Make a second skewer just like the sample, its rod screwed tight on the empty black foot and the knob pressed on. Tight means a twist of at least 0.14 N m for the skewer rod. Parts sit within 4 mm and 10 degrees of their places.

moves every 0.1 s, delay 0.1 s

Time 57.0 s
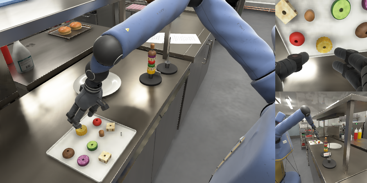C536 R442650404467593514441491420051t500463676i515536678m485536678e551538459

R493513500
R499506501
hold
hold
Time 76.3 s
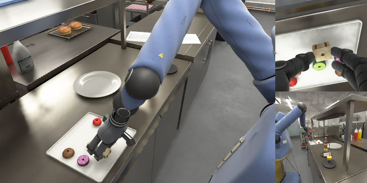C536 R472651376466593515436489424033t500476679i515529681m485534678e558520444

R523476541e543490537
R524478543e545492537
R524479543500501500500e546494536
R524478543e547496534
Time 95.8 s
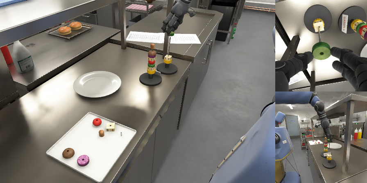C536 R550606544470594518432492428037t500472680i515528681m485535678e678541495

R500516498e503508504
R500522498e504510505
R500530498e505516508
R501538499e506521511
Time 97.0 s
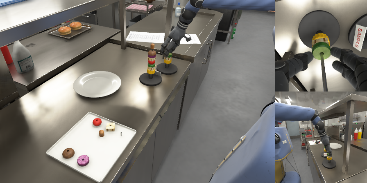C536 R550638544470594518432492427037t500472680i515528681m485535678e681554502

hold
Rt500502499i500497499
R501498497t500501500i500499500
R508497491t500499500i500501500m500501500
R517495483t500498500i500502500m500503500
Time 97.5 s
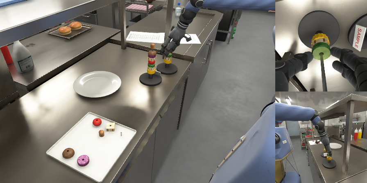C536 R552637542470594518432492428038t500471680i515529681m485535678e683555502

R525493472t500497500i500504500m500504500e528507493
R528492464t500491498i500507499m500508500e531507491
R519493456500499500500t500489497i500509498m500511500e523505492
R506496451499498499500t500493497i500505498m500507500
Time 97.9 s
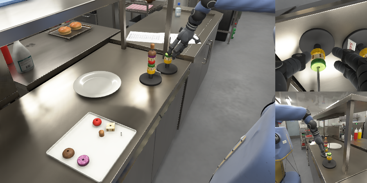C536 R562635525469593518432492427056t500462678i515536680m485545678e695557498

R488499452499497499500t500498498i500502498m500501500
R473500455500496500500t500501499i500499499m500496500e479486502
R466502458500496500500t500502500m500494500e470482503
R463502460499495500500m500493500e466483504
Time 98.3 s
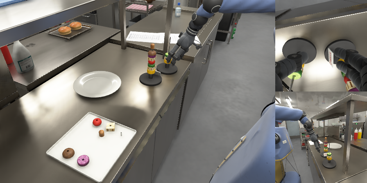C536 R552635509469593518435492424055t500462677i515536678m485543678e687551498

R463503461499494500500t500501500m500493500e465486504
R462503462499493501500e465488503
R462502462499491501500e465490503
R463502462499490501500e464491503
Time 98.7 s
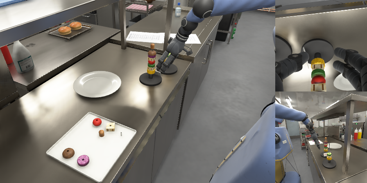C536 R534637491467593513445492417051t500463677i515536678m485536678e670543499

R462502462499489501500e463492503
R462503462499488501500e463494502
R462502462499488501500e463496501
R463503462499488501500e462497501
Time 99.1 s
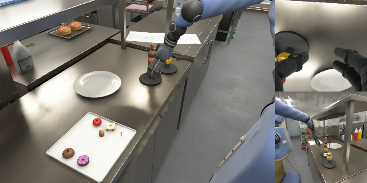C536 R518639476465593507459492409051t500463677i515536678m485536678e652538499

R462502462499488501500e461497500
R462502462499488501500e460497499
R462502462500487501500e459499498
R463502462500487501500e459500497
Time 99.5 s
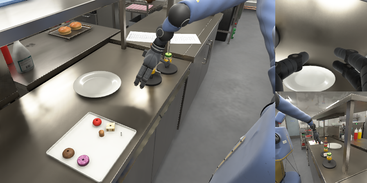C536 R503640462464593501474491404051t500463677i515536678m485536678e633535497

R462503462499488501500e459501496
R462503462499488501500e459501494
R463503463499488501500e459502493
R463502462499488501500e459503492
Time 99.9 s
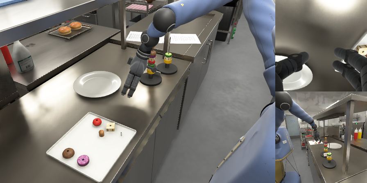C536 R485642444465593493494490401051t500463677i515536678m485536678e614534493

R462502462499489501500e458504491
R462502462499489501500e458504489
R463503462500488501500e458505487
R464504463500488501500e459506486
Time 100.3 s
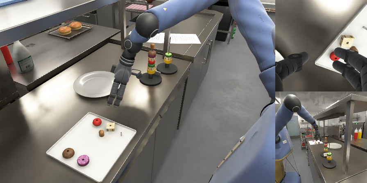C536 R468644428467593487512490401051t500463677i515536678m485536678e594534487

R467509468499490501500e462510489
R472516475499493501500e467513492
R482519485
R491516492500499501500
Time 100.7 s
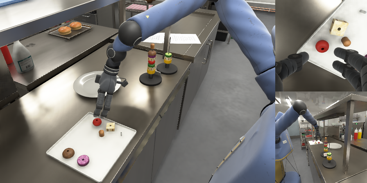C536 R458650420468593483520489403051t500463677i515536678m485536678e580538482

R497508497
hold
hold
R500499499
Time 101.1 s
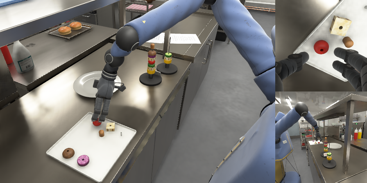C536 R457652419467593483520489403051t500463677i515536678m485536678e578539483

hold
hold
hold
R501500499
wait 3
R498504498500497500500t500502499i500498499m500498499
